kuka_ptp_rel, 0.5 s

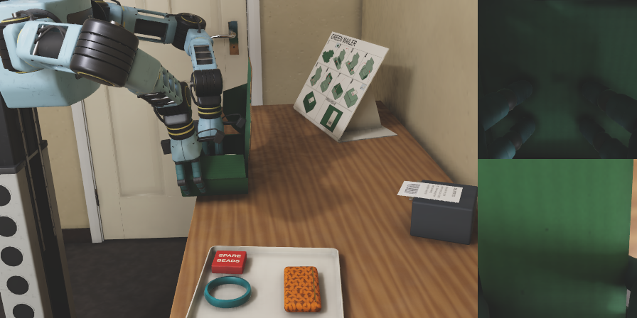R joints 96 47 -124 127 -114 53 -2, 370 -117 37, 14 18 -97, -1 -98 -18, 26, tips 19 -17 125, 19 26 129, -19 24 129, -19 -13 126. L joints 78 27 -104 104 -106 75 -7, 397 57 18, 0 1 -100, 5 -100 -1, 40, tips 18 27 131, 19 -28 131, -19 -28 131, -19 28 130. Torso joints 723. Base. Camera 530 -1318 534, -4 94 -34, 100 3 -5

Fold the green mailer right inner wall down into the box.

R: PTP_REL {A1 -0.02, A2 -0.12, A3 0.07, A4 -0.30, A5 0.34, A6 -0.06, A7 -0.29}
R: GRIP(12.1)
R: SET_thumb({thumb_x 0.0, thumb_y -5.0, thumb_z 1.0})
R: SET_index({index_x 0.0, index_y 17.5, index_z 10.4})
R: SET_middle({middle_x 0.0, middle_y 17.3, middle_z 10.1})
R: SET_ring({ring_x 0.0, ring_y -9.3, ring_z 4.3})
L: PTP_REL {A1 -0.43, A2 -0.25, A3 -0.17, A4 -0.88, A5 -0.15, A6 -0.42, A7 -0.48}
L: GRIP(39.7)
L: SET_thumb({thumb_x 0.0, thumb_y 0.8, thumb_z 1.1})
L: SET_ring({ring_x 0.0, ring_y 0.9, ring_z -0.5})
